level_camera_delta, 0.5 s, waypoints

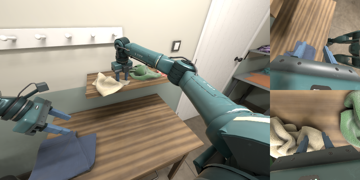R -80 297 550, -9 99 14, 82 -1 57, 46. L -256 314 236, 52 82 25, 43 0 -90, 58. Base. Head -29 34. Camera 1420, 0 56 83, 100 0 0

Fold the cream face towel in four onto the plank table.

R504506495500500500500 L500500500 B500500500 E500500
